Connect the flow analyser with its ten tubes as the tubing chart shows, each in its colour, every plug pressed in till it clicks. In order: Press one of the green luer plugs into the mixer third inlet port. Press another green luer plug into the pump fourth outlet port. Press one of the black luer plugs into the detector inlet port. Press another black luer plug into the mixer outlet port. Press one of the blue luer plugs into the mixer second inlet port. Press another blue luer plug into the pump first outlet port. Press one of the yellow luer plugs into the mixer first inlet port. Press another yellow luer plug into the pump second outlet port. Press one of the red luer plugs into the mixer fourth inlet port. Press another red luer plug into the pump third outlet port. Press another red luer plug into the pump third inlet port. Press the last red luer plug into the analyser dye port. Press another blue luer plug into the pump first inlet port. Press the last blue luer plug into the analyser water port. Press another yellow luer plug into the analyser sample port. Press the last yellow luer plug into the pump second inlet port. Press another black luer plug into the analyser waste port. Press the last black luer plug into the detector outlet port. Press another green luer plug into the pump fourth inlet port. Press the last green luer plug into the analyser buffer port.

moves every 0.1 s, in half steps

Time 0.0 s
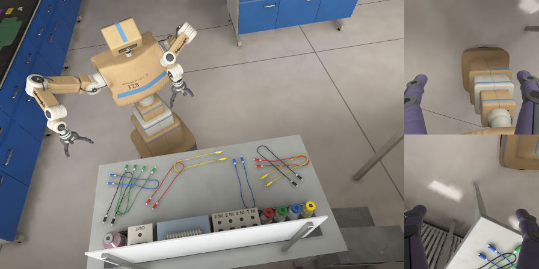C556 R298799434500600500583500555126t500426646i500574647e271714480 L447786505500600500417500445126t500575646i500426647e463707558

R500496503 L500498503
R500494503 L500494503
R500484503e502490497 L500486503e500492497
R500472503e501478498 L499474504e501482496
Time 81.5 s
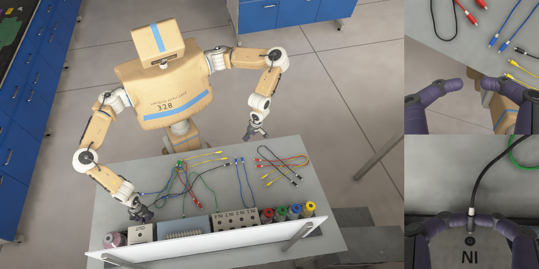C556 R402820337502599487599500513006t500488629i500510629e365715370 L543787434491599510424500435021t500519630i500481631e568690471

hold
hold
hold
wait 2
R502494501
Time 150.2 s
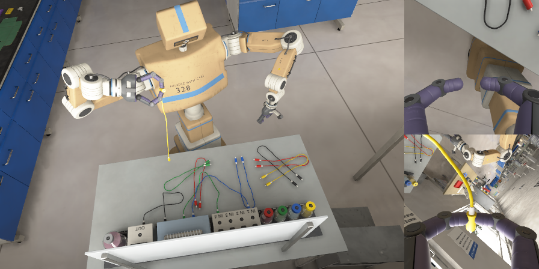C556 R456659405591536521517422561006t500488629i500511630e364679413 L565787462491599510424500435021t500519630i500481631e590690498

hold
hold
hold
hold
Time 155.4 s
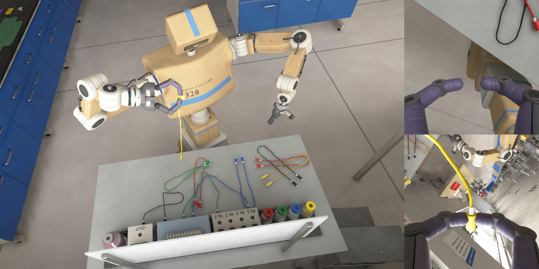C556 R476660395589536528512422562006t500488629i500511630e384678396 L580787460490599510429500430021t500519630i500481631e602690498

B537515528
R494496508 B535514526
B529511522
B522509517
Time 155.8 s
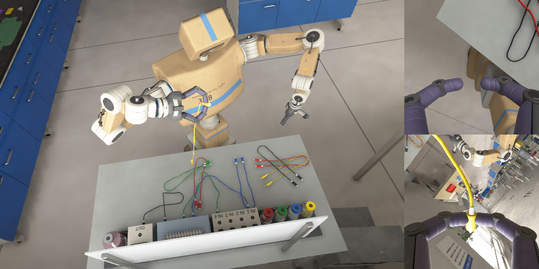C556 R497660386587536535507422562006t500488629i500511630e404679380 L595787458489599509434500425021t500519630i500481631e614690499

B513505510
hold
hold
hold
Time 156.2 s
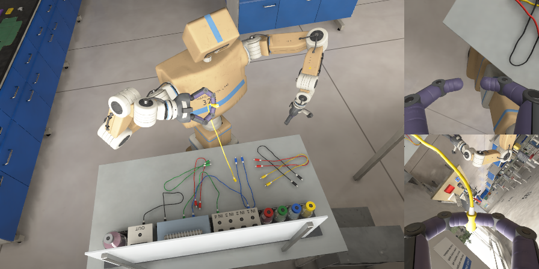C556 R501659385586536536506422563006t500488629i500511630e409679376 L598787459489599508436500423021t500519630i500481631e616690499

hold
hold
hold
hold
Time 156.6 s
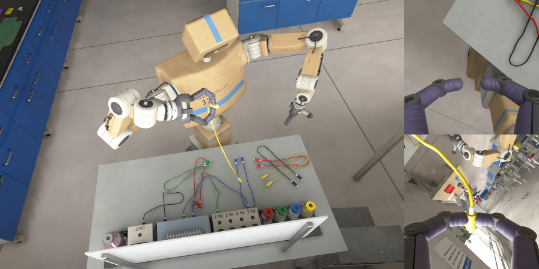C556 R501660384586536536506422563006t500488629i500511630e409679376 L598787458489599509436500423021t500519630i500481631e616690499

hold
hold
hold
hold
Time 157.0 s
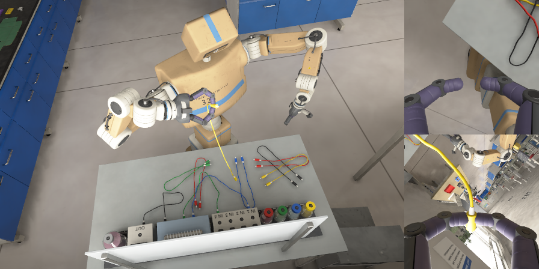C556 R501660384586536536506422563006t500488629i500511630e409679376 L598787459489599508436500423021t500519630i500481631e616690499

hold
hold
hold
hold
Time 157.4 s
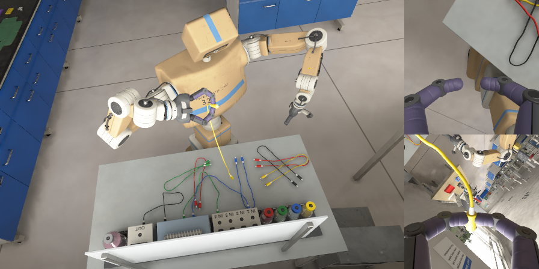C556 R501660384586536536506422563006t500488629i500511630e409679376 L598787459489599509436500423021t500519630i500481631e616690499

hold
hold
hold
hold
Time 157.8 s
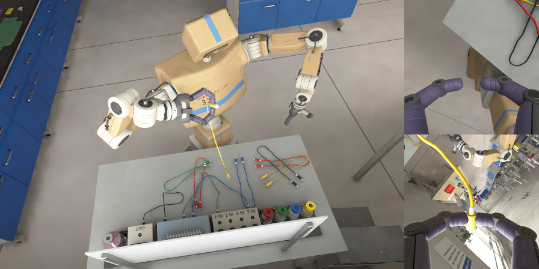C556 R501660384586536536506422563006t500488629i500511630e409679376 L598787459489599509436500423021t500519630i500481631e616690499

R503500505
R524508509499500504500
R548520510497500508500
R574538516494500513500
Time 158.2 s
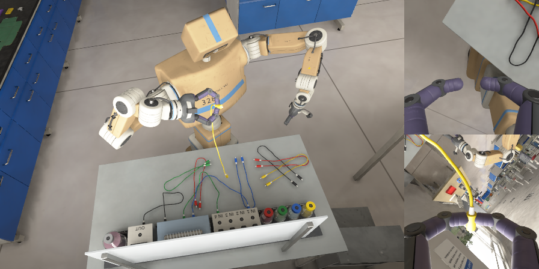C556 R506662385585539536508423563006t500488629i500511630e413678375 L598787459490599509436500423021t500519630i500481631e616690499

R584558523494498521500
R556582529496500527500
R518602532498500534500
R479608529501500537500
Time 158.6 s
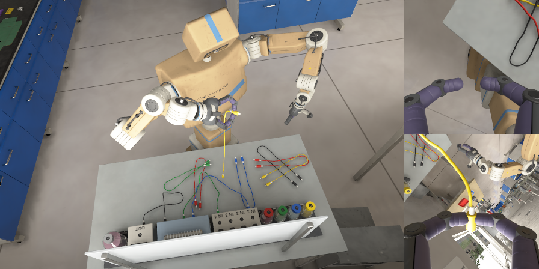C556 R518680391575556535523428566006t500488629i500511630e423677373 L598787459489599509436500423021t500519630i500481631e616690499

R456608526504502539500e483508499
R444608525506504541500e475506503
R443604523506504541500e480508502
R448596520507504539500e490506500
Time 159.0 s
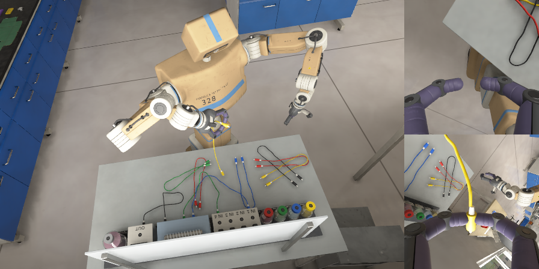C556 R507705396557574536544435562006t500488629i500511630e418679373 L598787459489599508436500423021t500519630i500481631e616690499

R456590516508506537500e500506497
R463580514507506533500e508504496
R468572511506506531500e510500497
R465580505507512536500e517500495
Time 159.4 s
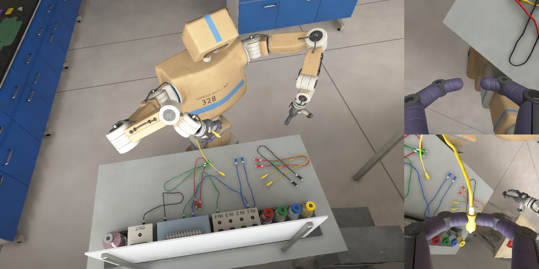C556 R498723398539584538562446556006t500488629i500511630e417681372 L598787459489599509436500423021t500519630i500481631e616690499

R462596500505518542500e525498494
R459610490501522547500e532498492
R461610479497526546500e537500492
R462608470490528541500e540508488
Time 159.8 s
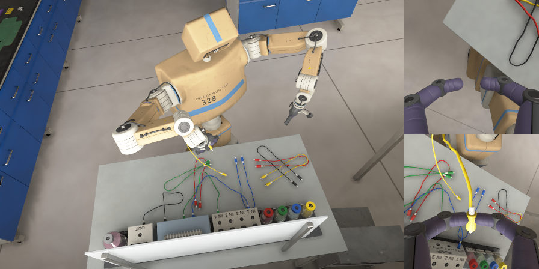C556 R490747395516592536585469543006t500488629i500511630e423681371 L598787459489599508436500423021t500519630i500481631e616690499

R463610463486528537500e546506491
R465606457479524532500e550512489
R470606451472522529500e555524485
R473606448469518526500e562534486
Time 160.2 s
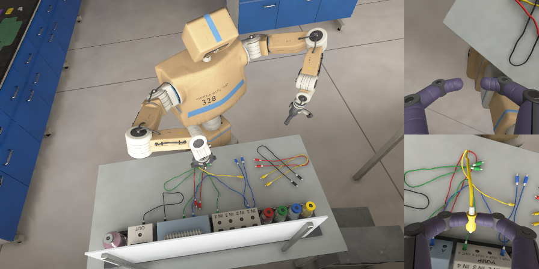C556 R482771385497598521596497528006t500488629i500511630e433685368 L598787459489599508436500423021t500519630i500481631e616690499

R472602445466514524500
R474598443463510524500
R475592444461508523500
R483580448465504518500
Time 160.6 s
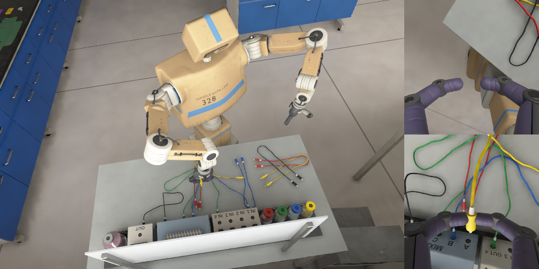C556 R476794372479598498596522517006t500488629i500511630e447695366 L598787459489599508436500423021t500519630i500481631e616690499

R490568448471502510500
R496562448481500505500
R499558443489498501500
R503556438493498499500
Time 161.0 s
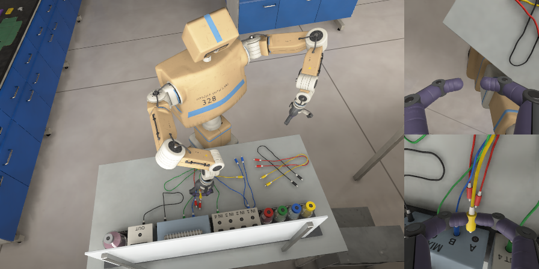C556 R474808360472595484595530513006t500488629i500511630e455705367 L598787459489599508436500423021t500519630i500481631e616690499

R507552434e509556502
R509544441e508552503
R505534455e509540505
R504518475e505526504
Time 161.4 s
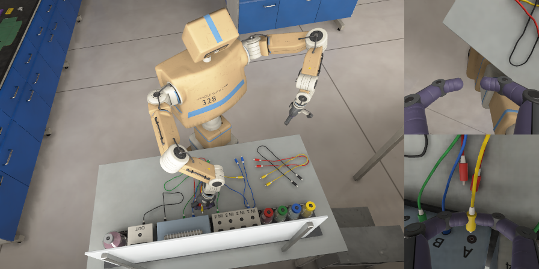C556 R475819347472594483594531513006t500488629i500511630e457715367 L598787459489599508436500423021t500519630i500481631e616690499

hold
hold
hold
hold
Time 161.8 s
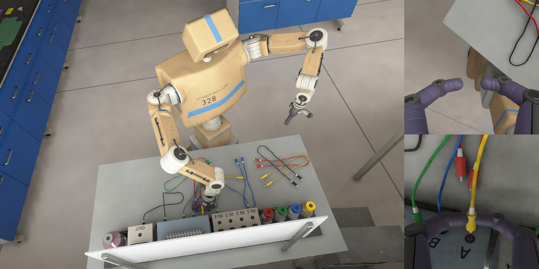C556 R476819346473595482595530513006t500488629i500511630e457716367 L598787459489599508436500423021t500519630i500481631e616690499

hold
R500496500
R498496499
hold
hold
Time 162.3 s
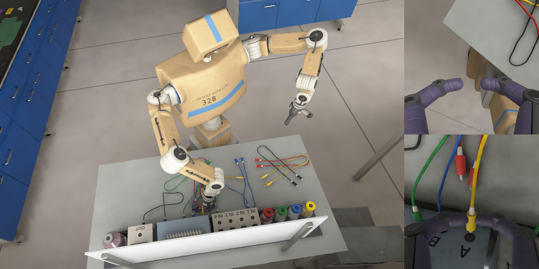C556 R476819346473595482595530513006t500488629i500511630e457716367 L598787459489599508436500423021t500519630i500481631e616690499

hold
R499498492500502500500
R498498483503502500500
R498498486e503512502
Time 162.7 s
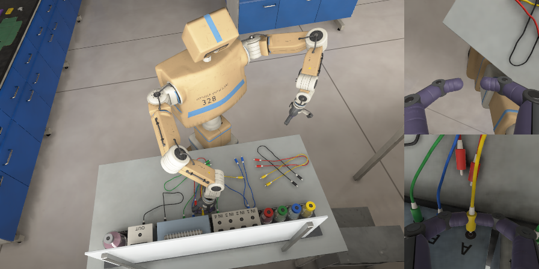C556 R476819343473595484595529512006t500488629i500511630e457717368 L598787459489599508436500423021t500519630i500481631e616690499

R500498490e503516502
R499498492
R499498492
R499496489
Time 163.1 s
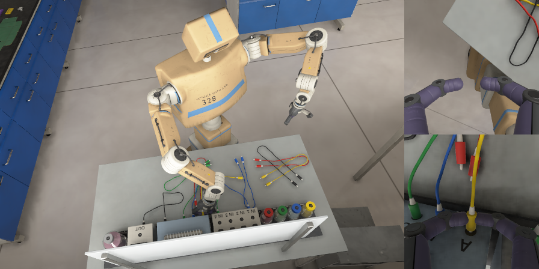C556 R476820341473595484595529513006t500488629i500511630e457719368 L598787459489599508436500423021t500519630i500481631e616690499

R500496484
R501498480
R500498477
hold
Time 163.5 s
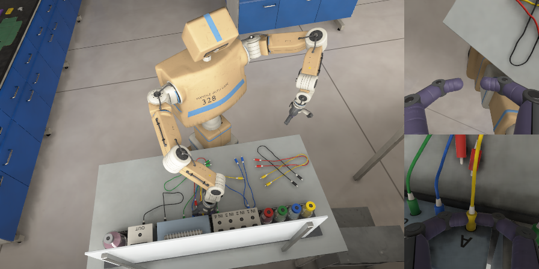C556 R476820339472595484595530513006t500488629i500511630e458719368 L598787459489599508436500423021t500519630i500481631e616690499

hold
R499496492
R499496494
hold
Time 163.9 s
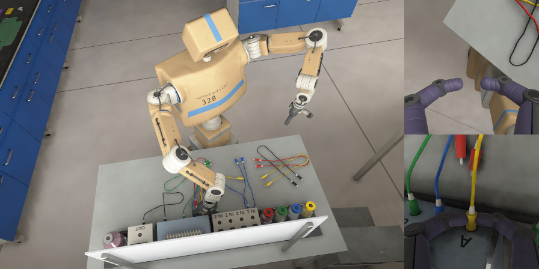C556 R476820340472595484595530513006t500488629i500511630e458719368 L598787459489599508436500423021t500519630i500481631e616690498

R499496494
hold
hold
R497496500
R498496506
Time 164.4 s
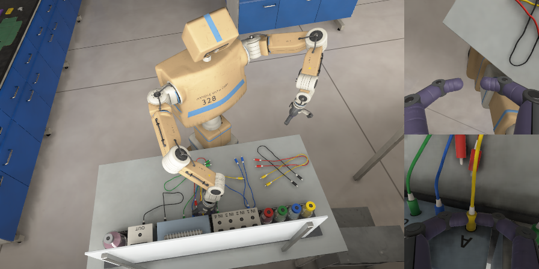C556 R476820340473595484595529513006t500488629i500511630e458719368 L598787459489599508436500423021t500519630i500481631e616690499

R498496506
R498496506
hold
hold
R498498503t500510494i500483490
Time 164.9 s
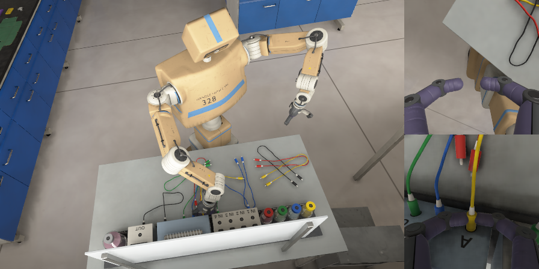C556 R476820340473595484595529513006t500488629i500511630e457719368 L598787459489599508436500423021t500519630i500481631e616690499

R499498502t500500499i500499500
Rt500498500i500501500
R497498500t500496500i500503500
R497498500t500493501i500507500
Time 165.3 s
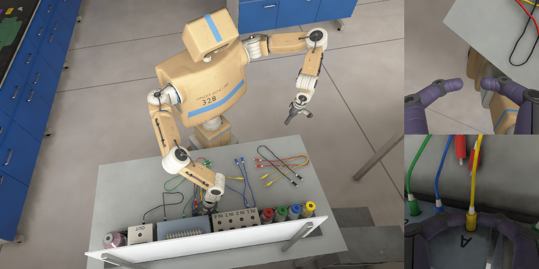C556 R476820340473595484595529513012t500485629i500514631e458719368 L598787459489599508436500423021t500519630i500481631e616690499

Rt500493501i500508500
Rt500496501
R499494504t500499500i500502500
R500482516t500501500
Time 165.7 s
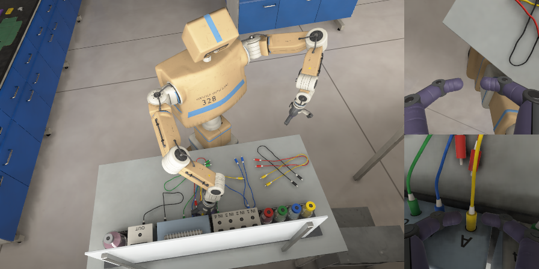C556 R476819340473595484595529513024t500480630i500520631e457719368 L598787459489599509436500423021t500519630i500481631e616690499

R502468530
R501462534
R498460534
R492450545503492500500
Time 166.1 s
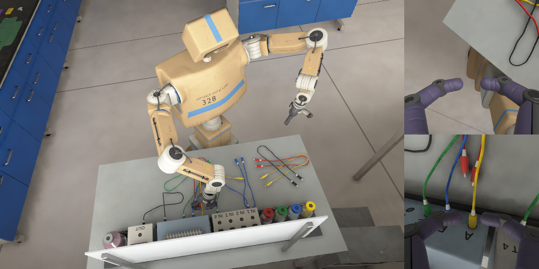C556 R477811347473595483595529513022t500480630i500519631e454714367 L598787459489599509436500423021t500519630i500481631e616690499

R490440554507484498500e478442493
R502440568514468496500e480440497
R520450577518452494500e487458500
R545472575520440491500e503478502
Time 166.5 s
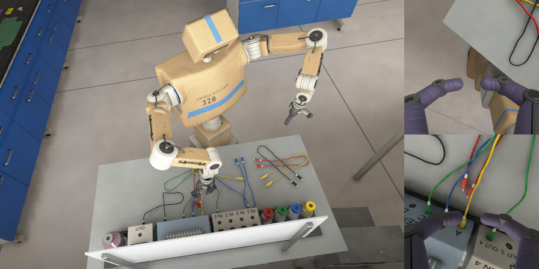C556 R479800362482597485588522542022t500480630i500519631e449703366 L598787459489599508436500423021t500519630i500481631e616690499

R566494565520436488500e522494505
R573508559517432488500
R573510556514430486500
R573512556512432484500
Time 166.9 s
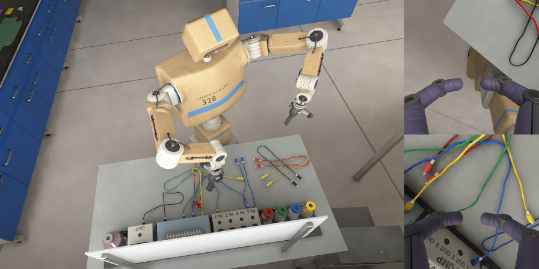C556 R496802375497600492556508582022t500480630i500519631e454703367 L598787459489599509436500423021t500519630i500481631e616690499

R573512556508434483500
R579512558507436482500
R579512558504442483500
R564510548500460487500
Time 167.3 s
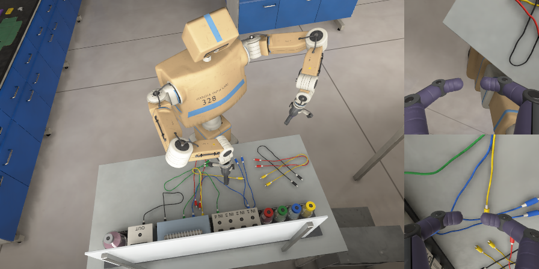C556 R513805387511599498515501599022t500480630i500519631e463706369 L598787459489599508436500423021t500519630i500481631e616690499

R547506537500474490500
R525502520
R507500508501496498500
hold
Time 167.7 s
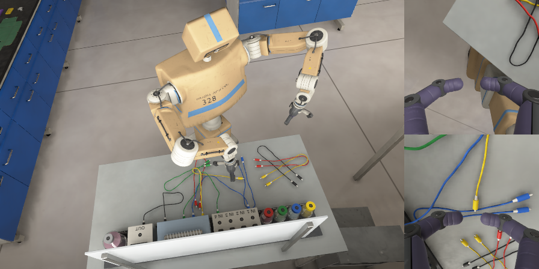C556 R518806391513599499507500600022t500480630i500519631e467708371 L598787459489599508436500423021t500519630i500481631e616690499

hold
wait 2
R496498499
hold
hold
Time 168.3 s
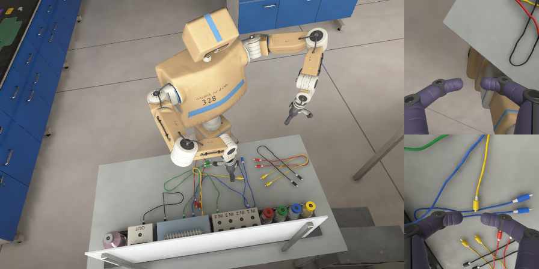C556 R518806390514599499507500600022t500480630i500519631e467708371 L598787459489599508436500423021t500519630i500481631e616690499

hold
B502504500
B507514500
B513524499
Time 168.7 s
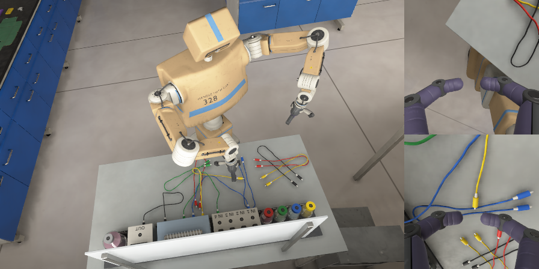C556 R521806391514599499507500600022t500480630i500519631e470708371 L602786459490599509436500423021t500519630i500481631e619690499

B515527499
B511520499
R493496502
hold
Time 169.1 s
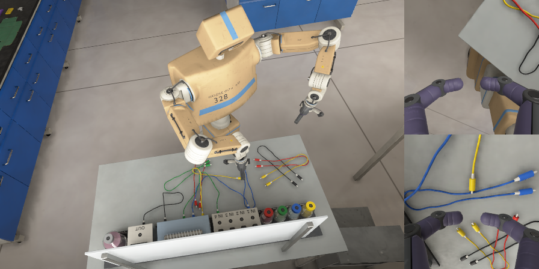C556 R530806392513599499507500600022t500480630i500519631e478708373 L611787460489599508436499424021t500519630i500481631e628690500

hold
hold
hold
hold
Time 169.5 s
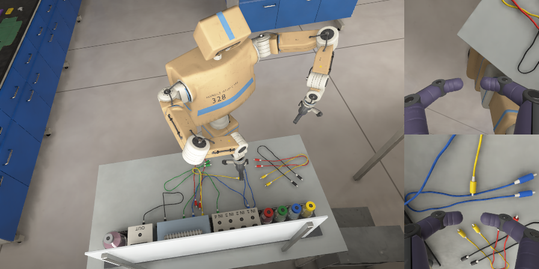C556 R530806392514599499508500600022t500480630i500519631e479708373 L610787460489599509436500424021t500519630i500481631e628690500

hold
hold
hold
hold
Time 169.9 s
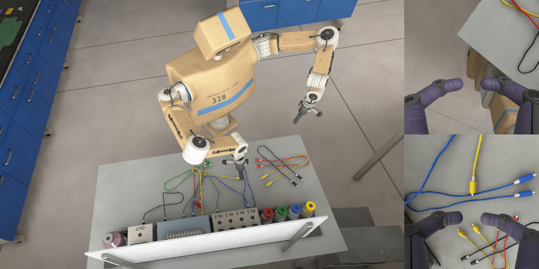C556 R530806392514599499508500600022t500480630i500519631e479708373 L610787460489599508436500424021t500519630i500481631e628690500

R493520502
R490544503
R489560504
R486566504
